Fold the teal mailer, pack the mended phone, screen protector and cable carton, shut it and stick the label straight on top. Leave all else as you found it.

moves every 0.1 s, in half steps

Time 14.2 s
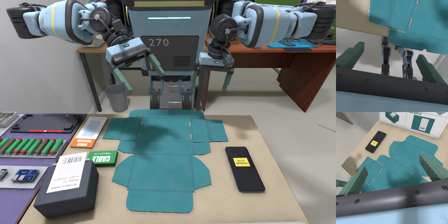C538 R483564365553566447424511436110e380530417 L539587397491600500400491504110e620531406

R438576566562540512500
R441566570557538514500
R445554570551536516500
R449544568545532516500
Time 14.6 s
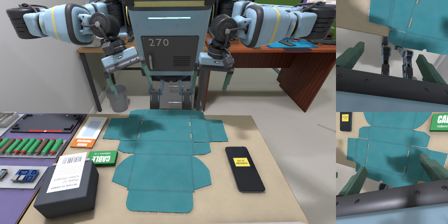C538 R470579380533589468408524469110e377530419 L539587397491600500400491504110e620531406

R452534564541528516500
R458526560535524517500
R462520553529520517500
R468516545525518515500
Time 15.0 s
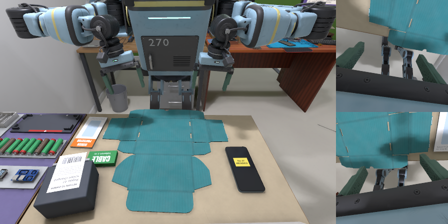C538 R460585393518598488402517493110e376530421 L539587397491600500400491504110e620531406

R473510539520514511500
R479506531514510509500
R485504521510508508500
R490504512506504506500
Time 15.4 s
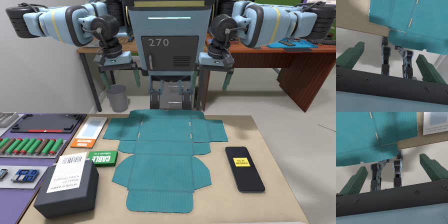C538 R456586400510600498401510503110e376530421 L539587397491600500400491504110e620531406

R496502506504502502500
hold
R500500500500500500500
hold
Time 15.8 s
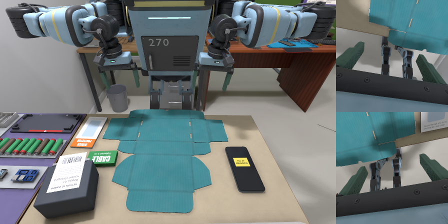C538 R455587401509600500400509504110e376530421 L539587397491600500400491504110e620531406

R500500500500500500478 L500502500500500500478
R502524498 L498524500
R506556498500500500460 L494556500500500500464
R508576498500500500473 L494576500
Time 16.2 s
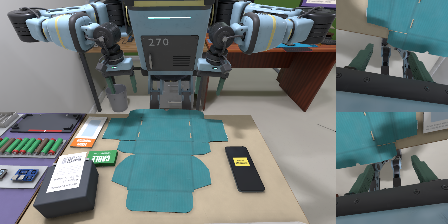C538 R456595401509600500400509504072e376533421 L538595397491600500400491504068e619534406

R508580500498500500465 L492580500500500500470e492540494
R508580500 L492580502e490536494
R508578500 L492578502e488536494
R504556500 L496556500
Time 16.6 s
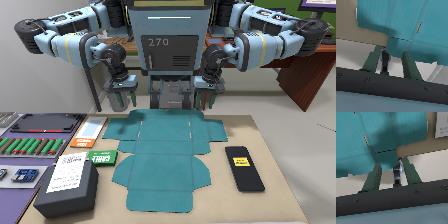C538 R458612401509600500400509504044e378542419 L537612398492600501400492504044e617542404

R502524500 L498524500
hold
hold
R506530504e508510494 L494528502
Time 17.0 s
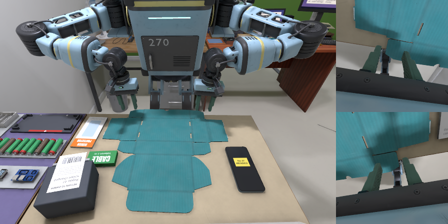C538 R458613401509600499400509504044e379544419 L537613397491600500400491504044e617544404

R510558508 L490556504
R506556506 L492554504
R502532502 L496530500
R500514500 L498512500
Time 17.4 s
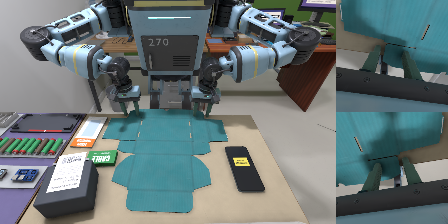C538 R459622402508600499400508504044e381548418 L535622398492600500400492504045e614549404

L500510500
hold
hold
R508506500 L492506500
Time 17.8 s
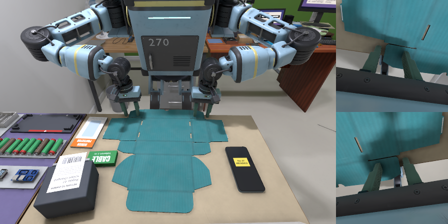C538 R459622402508600499400508504044e381548417 L535622398493600500400493504045e614549404

R514502499 L486502501
R518502499 L482502501
R518500499 L484500501500502504500
R512498500 L488498500
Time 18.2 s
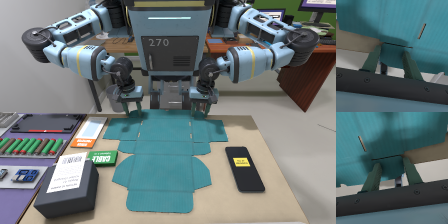C538 R461622402507600499400507504046e383549416 L533622398493600501400493505046e612550402

R508492500500500494500 L492492500500500506500
R508482500500500488500 L492482500500500512500
R510472500499500482500 L490472500501500518500
R514466499499500476500 L486466501501502524500
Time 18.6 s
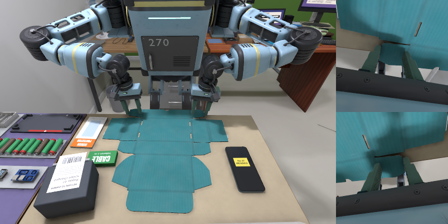C538 R462618401514599499401514505046e381548418 L533618398486599501401486504047e615549404

R516462499499500474500 L484462501501502528500
R522462499499498472500 L478462501501500528500
R526464499499498472500 L474464501501500526500
R530468499499500476500e488490512 L468468501501500524500e512492510
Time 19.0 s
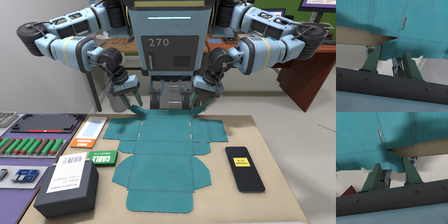C538 R465610401531595499405531504045e375546424 L530610398469595501405469504046e621547409

R536474499499500482500 L464476503501502520500
R542484498500500488500 L460486504
R544496498 L456498502
R544512498500500498500 L454512502502500502500
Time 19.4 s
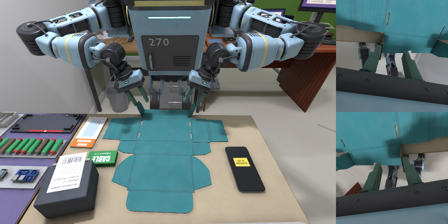C538 R473605401536593498407536504043e377544421 L522605399464593501407464504044e619546407

R542528498500500502500 L456530502502500500500
R540546498502500504500 L460548502502500498500
R536562497 L464562501502500496500
R526572497 L474572501
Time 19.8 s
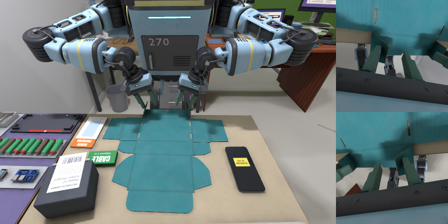C538 R481613401534594499406534505044e385548414 L514612399467594502406467504044e610549401

R530552495 L470554497e470528489
R522524499 L478524501
R512520504498498500500 L486520503
R506512500 L494514500
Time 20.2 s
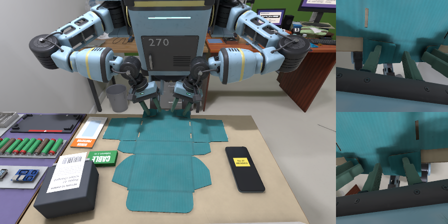C538 R485618401534594498406534504044e390554411 L510618399466594501406466504045e605554399

R502506498500500500500
hold
hold
R492486500492502510500e510482488 L508488500486496491500
R480474501483506525492 L520476499467492479492
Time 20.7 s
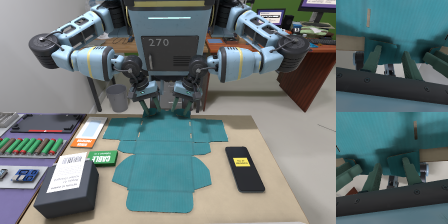C538 R483617401528596494404529504043e391553410 L511616399471596494404471505044e604554398

R462486501475506533500 L538486497453490470500
R450508504471506535486 L550506498445490468484
R448522512475504535500 L550516500451492470500
R451530520481504533492 L552526506463494471490e464518489
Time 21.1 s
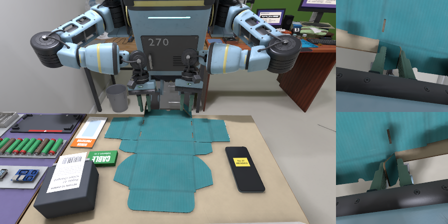C538 R473618403504597475400505504018e395550407 L519615399492591458400493505025e596553395

R472522513489502518500 L540528502479498481490
L528528501496498490490
L524530499504498494490
R498504500 L524532497508498492490
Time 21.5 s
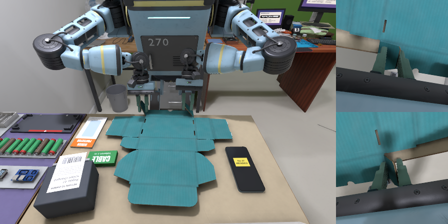C538 R472619404500596471400502505020e397552406 L520615400494587452400497506022e592554393

R498500496 L524530495520498491490
R498494488 L522528493536498493490
R495490478e498480496 L516524493554498494490
R495486472 L506516490566498496492
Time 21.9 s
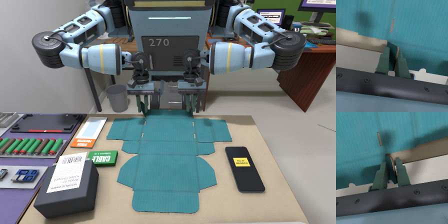C538 R471618401499596472400500505018e397550405 L524616399501598478400502505011e597550394

R497486466 L497508486572498497494
R499488466 L493502482570498501500
R499494480 L496498490544500502495
hold
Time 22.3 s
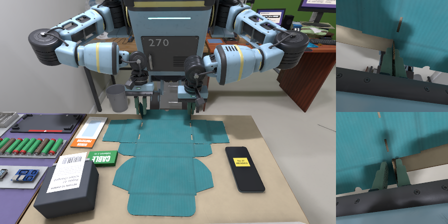C538 R471616396499596472400500505018e396547405 L523616396502599516400501504003e598549394

hold
hold
hold
R500500488 L498498494524500499500
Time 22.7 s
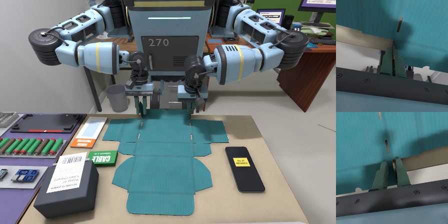C538 R471616396499596472400500505018e396547405 L523616396502598518400501505002e598549394

R499500478500500500482 L498496488546500498500
R499500482 L498498490536500501500
L498500498514500501500
hold
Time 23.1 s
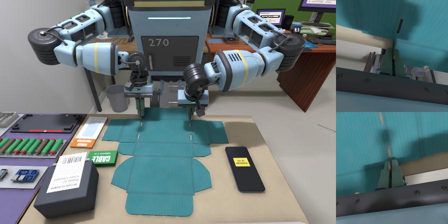C538 R471616393498596473400500505002e396547405 L523615395502593536400500505002e596551394

hold
hold
R510502500 L506502502504500500500
R516502499 L514502501
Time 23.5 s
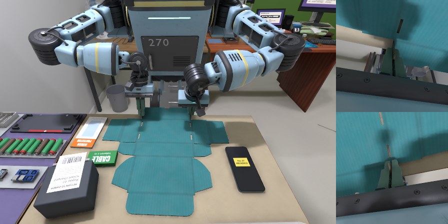C538 R472616393498596473400499505002e396547405 L524615395502593536400500505002e596551394

R522502499 L520502501
R520500497500500498500 L518502501502500500518
R514502497504498498500 L512502502
R506502496512500498500 L504502500502500500523
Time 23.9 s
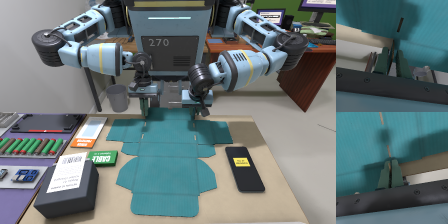C538 R475616392499597474400500505002e399548403 L527615395502593537400500505025e599551395

R500508494532500499500 L500502488498500500500
R498510490550500498500 L499506476494500500500
R497514486562500498500 L499510470
R499516486564500498500 L497506468498500500510
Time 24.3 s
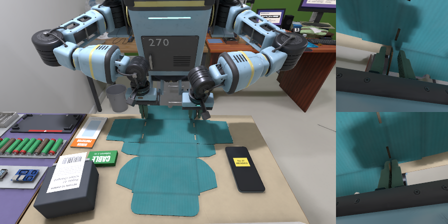C538 R475617391500599513400500504002e400547403 L527616390502594534400500504033e598551395

R500518488558500496500e532518487 L496478454490500500500
R500518492548500496500 L500450438478500501505
R500516496528500499500 L511450424474500503500e512458498
R500512498510500500524 L521468415476500507500e518466503
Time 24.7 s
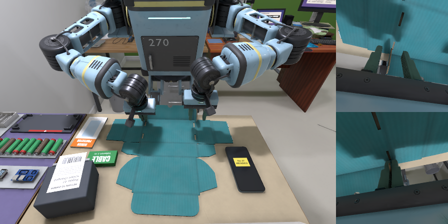C538 R475618389502591542400500504002e406551400 L528608376500598520400499505041e598545394

L533492413476498509500
R500504496494500500532 L539508412478498509503
R499468478480500501500 L543516412478500509500
R496438456468500501509 L541514418480500509500
